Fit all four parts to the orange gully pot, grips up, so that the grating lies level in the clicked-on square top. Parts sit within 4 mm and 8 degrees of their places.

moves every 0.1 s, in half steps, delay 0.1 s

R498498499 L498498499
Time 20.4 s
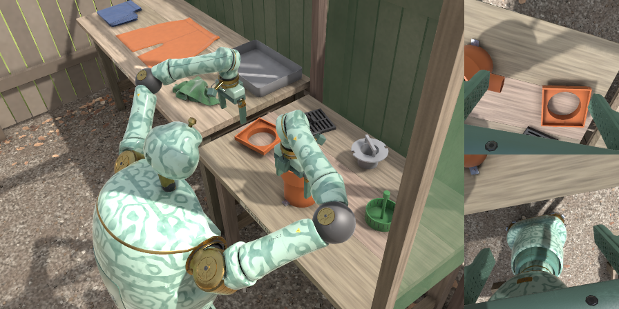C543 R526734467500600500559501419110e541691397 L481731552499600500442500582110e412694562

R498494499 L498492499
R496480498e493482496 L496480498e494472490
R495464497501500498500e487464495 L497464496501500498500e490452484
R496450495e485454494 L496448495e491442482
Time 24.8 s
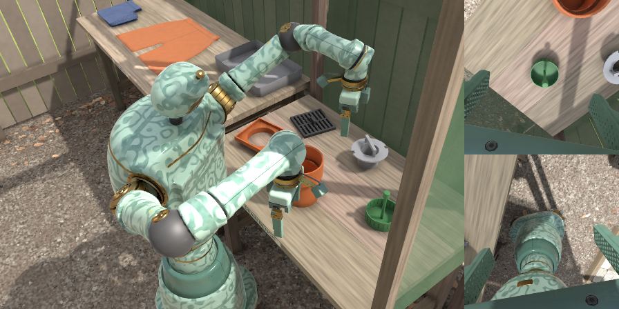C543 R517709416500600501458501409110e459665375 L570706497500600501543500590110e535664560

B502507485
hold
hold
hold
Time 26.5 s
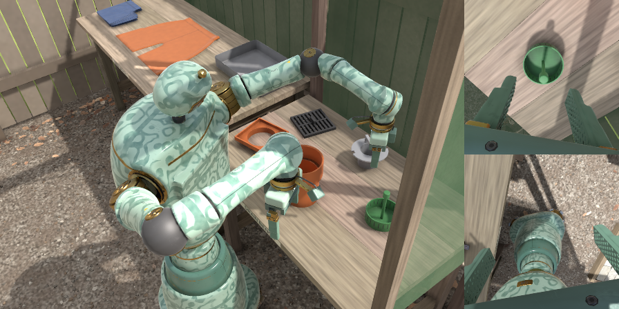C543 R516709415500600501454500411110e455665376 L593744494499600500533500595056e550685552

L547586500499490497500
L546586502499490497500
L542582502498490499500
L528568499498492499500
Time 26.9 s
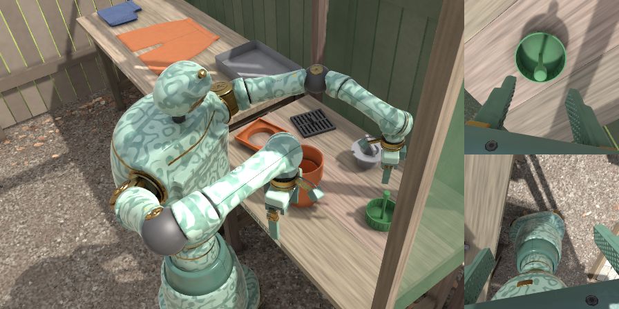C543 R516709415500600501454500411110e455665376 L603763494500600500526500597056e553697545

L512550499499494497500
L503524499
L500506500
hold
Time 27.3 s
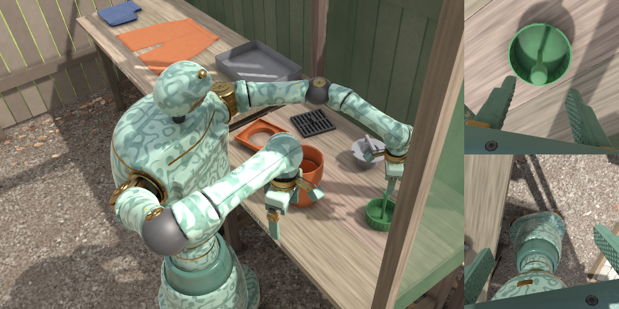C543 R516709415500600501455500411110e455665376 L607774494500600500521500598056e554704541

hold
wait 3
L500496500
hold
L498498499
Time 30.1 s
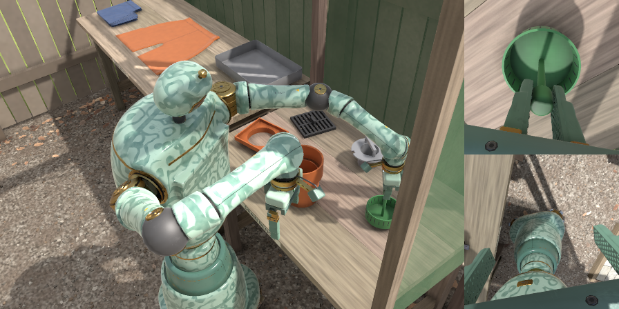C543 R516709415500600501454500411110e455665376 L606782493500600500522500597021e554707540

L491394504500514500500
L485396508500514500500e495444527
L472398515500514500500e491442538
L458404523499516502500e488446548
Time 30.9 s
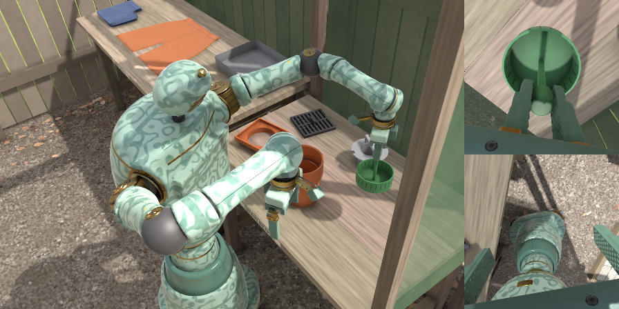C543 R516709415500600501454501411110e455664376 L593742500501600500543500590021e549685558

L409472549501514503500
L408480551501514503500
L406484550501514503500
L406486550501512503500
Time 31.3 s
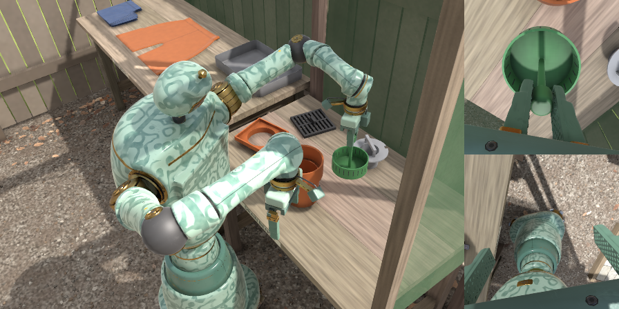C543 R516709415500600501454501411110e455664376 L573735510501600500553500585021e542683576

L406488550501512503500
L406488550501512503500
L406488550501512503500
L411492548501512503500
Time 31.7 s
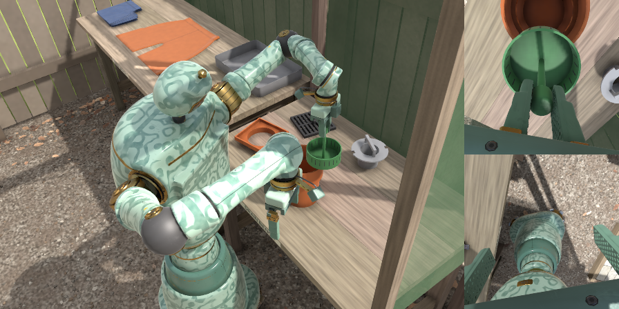C543 R516709415500600501454501411110e455664376 L553732521501600500560500580021e533685590

L435510534502512501500
L463526519500510500500
L485522508
hold
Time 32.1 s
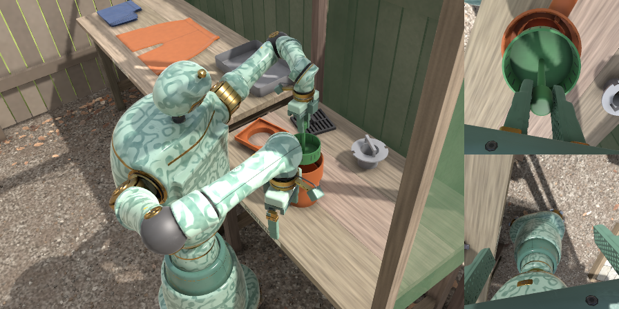C543 R516709415500600501454501411110e455664376 L539734528501600500567499574021e526691599

hold
hold
L497522501503500504500
L497548501
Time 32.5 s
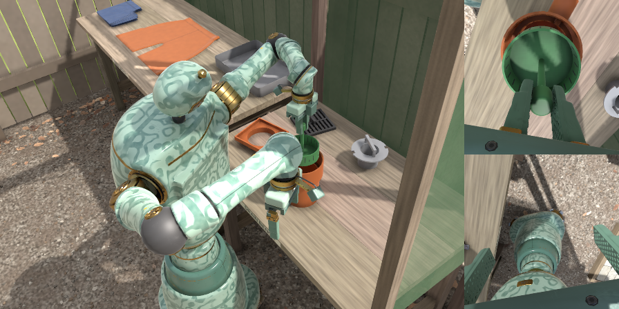C543 R516709415500600501454501411110e455664376 L539736529500600500567500574021e526692599

L499562502502500501500
L499564502
L497550501
L497534501
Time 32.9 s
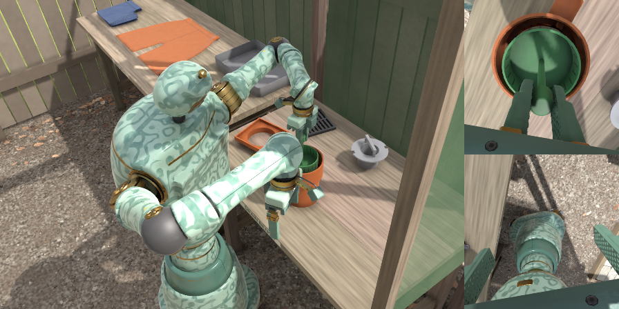C543 R516709415500600501454500411110e455664376 L538749529499600501567500574021e526696599

L499524502
L500522500
L500520500
L500522500
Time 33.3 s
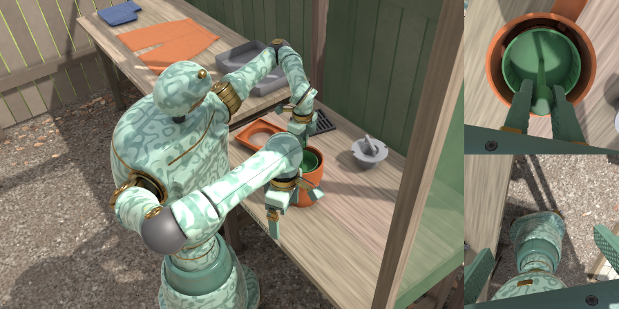C543 R516709415500600501454500411110e455664376 L538755529499600501567500574021e526698600

L499530502
L499540502502500501500
L499554502
L500564500e511506492
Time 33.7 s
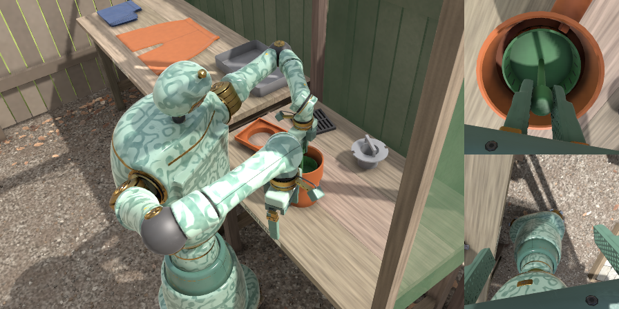C543 R516709415500600501454500411110e455664376 L538763529498600501567500574021e527700599

L499568502
L499566502
L499558502
L499546502501500498500
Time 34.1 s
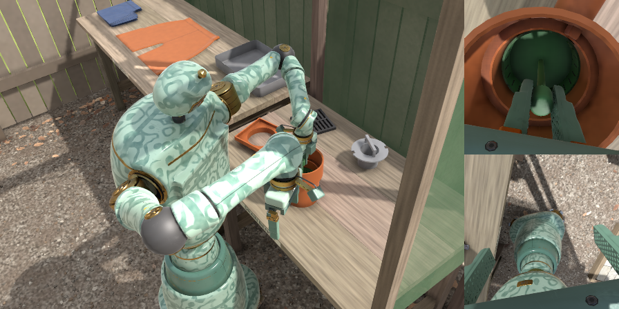C543 R516709415500600501454500411110e455664376 L538778529498600501567500574021e529702597

L500534500
L500524500
L499512502
hold
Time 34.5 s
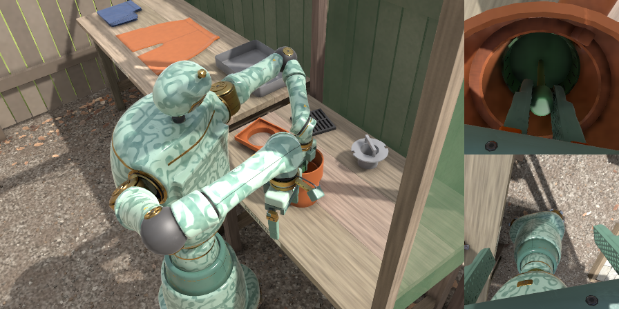C543 R516709415500600501454501411110e455664376 L538784529498600501567500574021e531704596

hold
L499508502500500500523
hold
hold
hold
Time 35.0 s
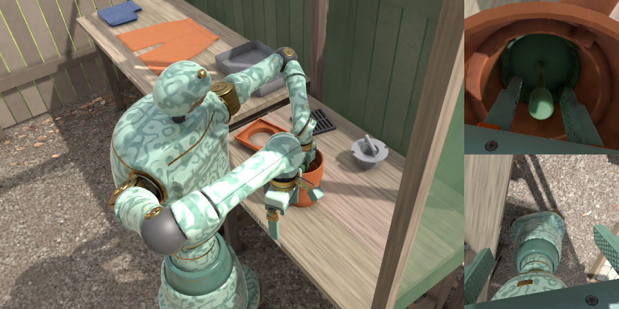C543 R516709415500600501454500411110e455664376 L538785529498600501567500574044e531704596

L500492500
L500470500
L500442500
L498418499
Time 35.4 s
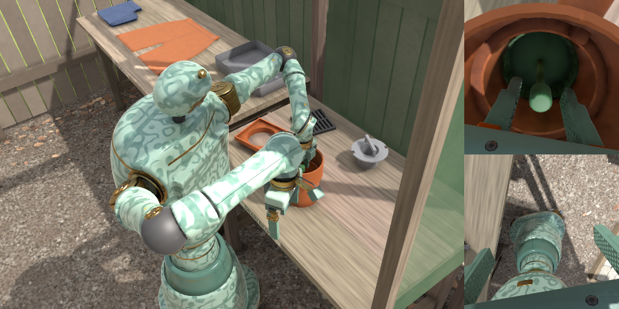C543 R516709415500600501454500411110e455664376 L538781529499600501567500574044e530704596

L500404500500500500503
L516408508500508500500
L535424519500518500500
L562462533500522500500
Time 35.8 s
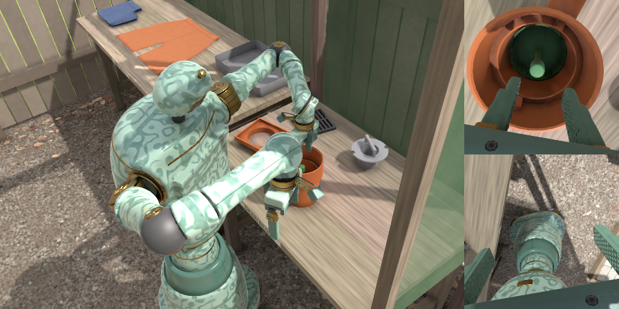C543 R516709415500600501454501411110e455664376 L541762530499600501570500571047e526701600

L582498545502522501500
L589514549502520501500
L592516548500520500500
L591516550498522499500
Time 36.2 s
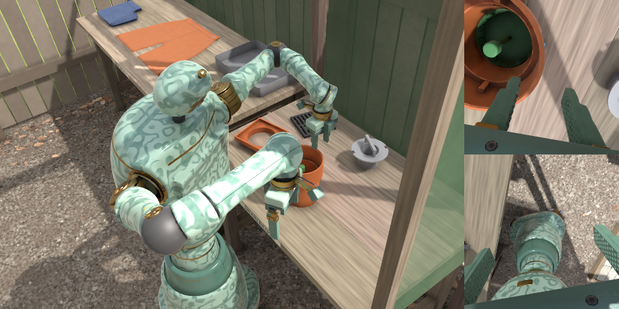C543 R516709415500600501454501411110e455664376 L558761539499600501581501559047e524702602

L591516550499522497500
L592516548501522498500
L592516548501522498500
L592516548501522498500
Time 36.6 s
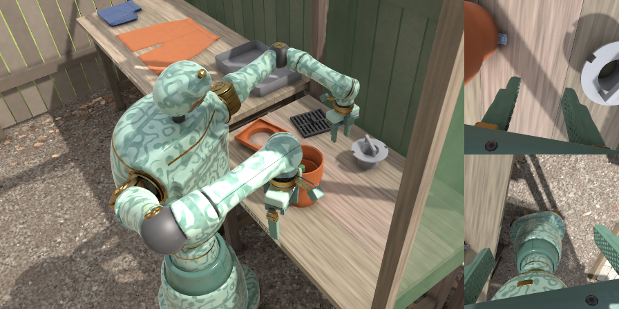C543 R516709415500600501454501411110e455664376 L578765550498600501589501545047e526702600

L592516548499522497500
L592516548499522497500e537492460
L590520547500522496500
L581536543502522496500
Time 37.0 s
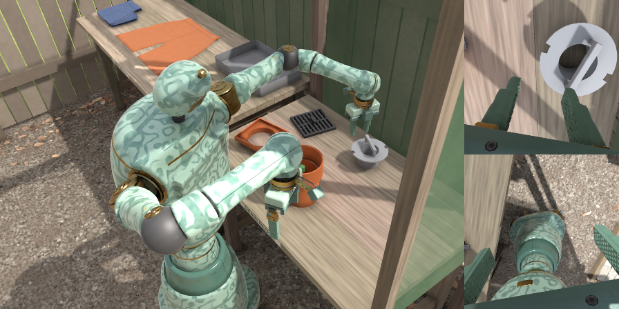C543 R516709415500600500454500411110e455664376 L598768560499600500596501529047e534701593

L567554535501524498500
L543556522499520497500
L518550509500514496500
L504528505502508496500
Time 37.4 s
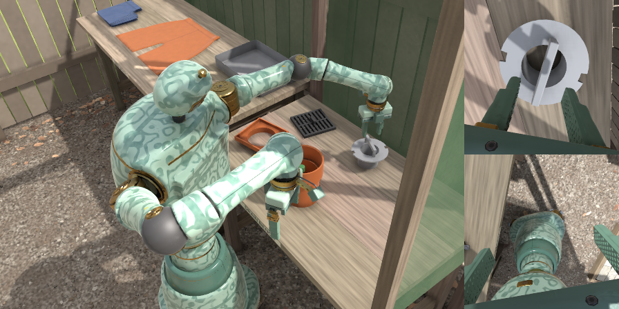C543 R516709415500600501454500411110e455664376 L610779566499600499599501514047e542705582

hold
hold
L500500500
L500504500
L498520499
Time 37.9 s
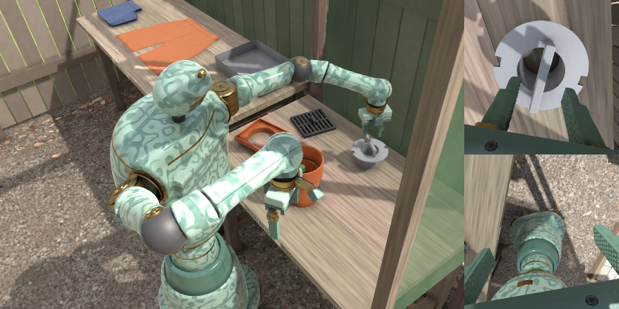C543 R516709415500600501454500411110e455664376 L611782567500600500599500512047e542707581

L499536497
L500542496500502500500
L499538497500502500460
L498524499500502500460
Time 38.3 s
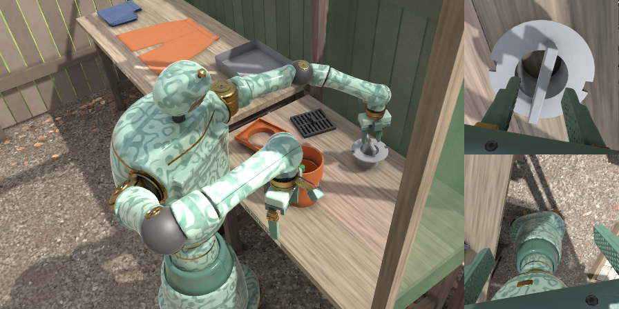C543 R516709415500600501454500411110e455664376 L611788566500600500599500512047e543710579

L500508500500500500471
hold
hold
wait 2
L500472500500504500500
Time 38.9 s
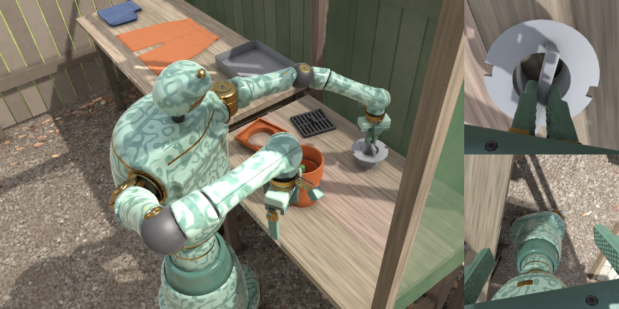C543 R516709415500600501454501411110e455664376 L610791566499600500599501511011e544712578

L500440500500510500500
L498412499498518499500
L494396499498524499500e487454525
L489388494500528500500
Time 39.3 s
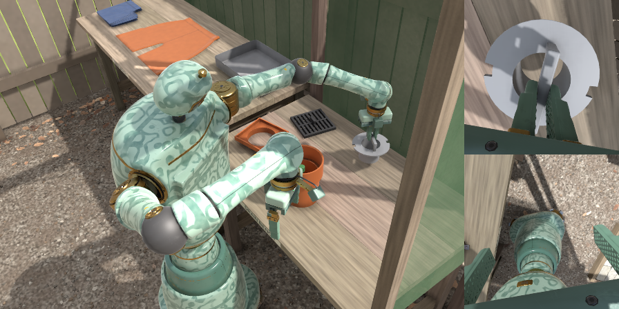C543 R516709415500600501454500411110e455664376 L611781566500600500600500503011e542707581

L484392487500530500500
L474398477500534500500
L461404466500536500500
L446418456499536502500
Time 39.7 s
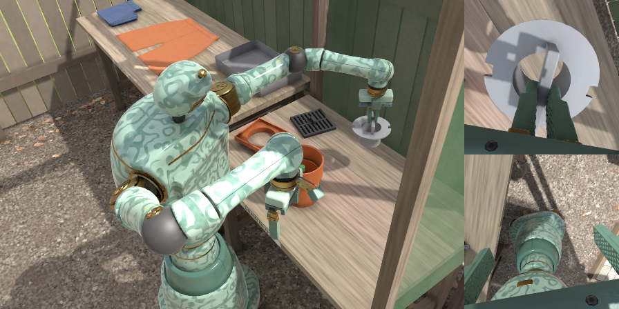C543 R516709415500600501454500411110e455664376 L607758563500600500598500481011e538699586

L437434444499536502500
L427450437500534500500
L423464432500532500500
L419476430499530502500
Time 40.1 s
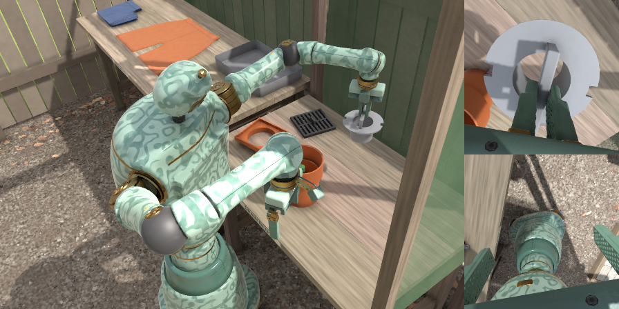C543 R516709415500600501454500411110e455664376 L594743552501600501590499456011e534696592

L416484427499528502500e494488503
L416488427499528502500e498488499
L416488427499528502500e505486491
L416490427499526502500e510486485
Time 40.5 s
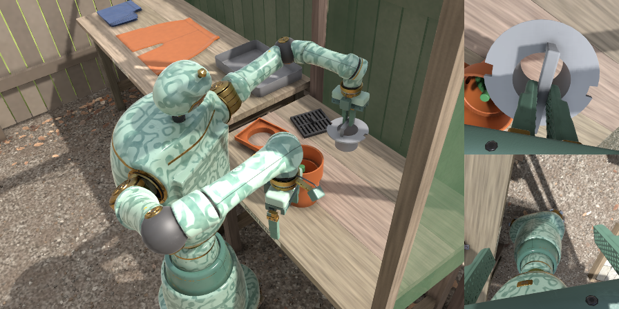C543 R516709415500600501454500411110e455664376 L577739537501600500578499437011e532694593

L416488427499526502500e513480480
L416488429499528502500
L420490433499526502500
L435492443499522502500
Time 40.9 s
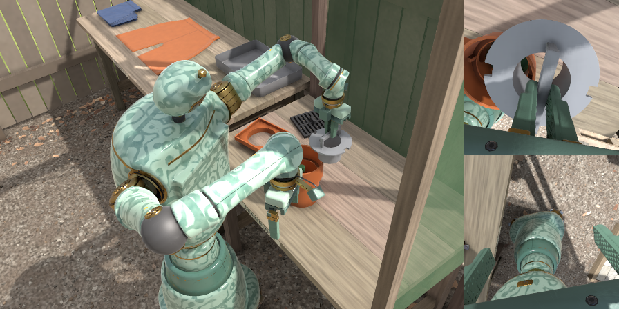C543 R516709415500600501454500411110e455664376 L560737521501600500564499423011e535690589

L452492459499516502500
L471496478499508502500
hold
hold
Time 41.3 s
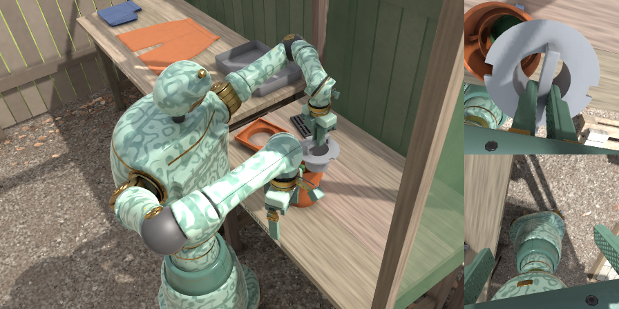C543 R516709415500600501454500411110e455664376 L549736512500600500554500416011e538687584

hold
B497502500
B488507501
B477513502
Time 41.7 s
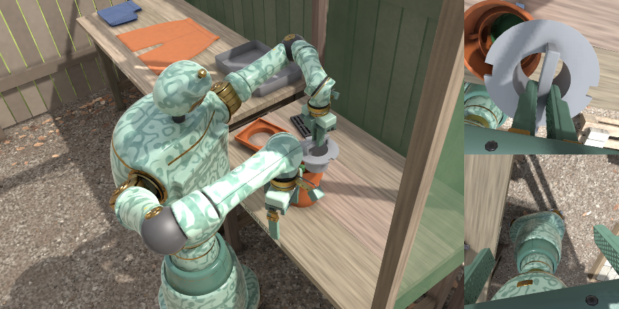C543 R516709415500600501454501411110e455664377 L549736512500600500554500416011e538687584

B470517502
B469518502
B474515502
B484509502
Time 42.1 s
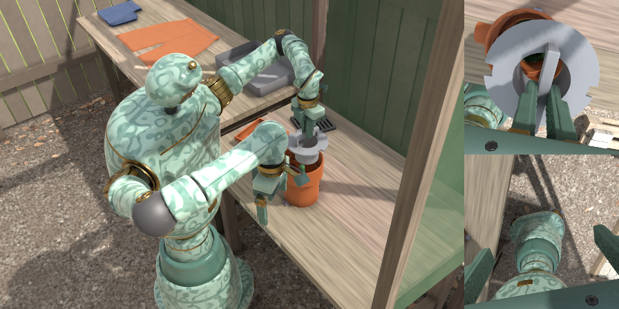C543 R509708428500600500455500411110e448664388 L541736525500600499555499416011e530687596

hold
hold
hold
hold
